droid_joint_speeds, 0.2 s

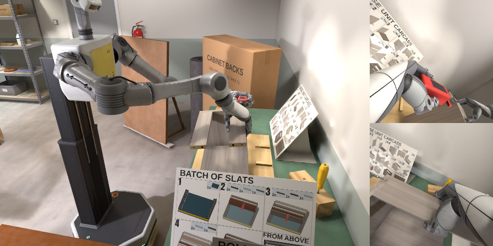R joints 72 56 -68 86 72 -59 54, 791 -253 1007, -12 21 -97, 99 -2 -12, 30, tips 15 26 133, 26 77 133, 7 69 133, -11 74 130. L joints 41 19 -12 71 101 -38 25, 809 48 1008, -1 -100 7, -100 1 0, 35, tips 15 -27 133, 27 -78 136, 6 -78 136, -11 -66 131. Torso joints 860. Base. Camera 798 -1183 1509, -20 87 -45, 98 21 -3

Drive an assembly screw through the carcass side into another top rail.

[0.00, 0.00, 0.00, 0.00, 0.00, 0.00, 0.00, 0.85, 0.000, 0.000, 0.000, 0.000, 0.000, 0.000, 0.000, 0.000, 0.000, 0.000, 0.000, 0.000, 0.00, 0.00, 0.00, 0.00, 0.00, 0.01, 0.00, 0.80, 0.000, 0.000, 0.000, 0.000, 0.000, 0.000, 0.000, 0.000, 0.000, 0.000, 0.000, 0.000, 0.000, 0.000, 0.000, 0.00]
